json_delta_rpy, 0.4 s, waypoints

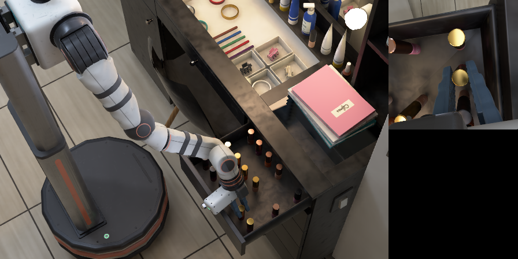R 305 -540 64, 7 -43 -90, -99 -15 0, 20. Camera -149 -1170 1888, 22 45 -86, 85 -52 -5

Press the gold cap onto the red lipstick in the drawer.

{"arm": {"position": {"x": 0.5, "y": 0.1, "z": -3.1}, "grip": 0.32}}
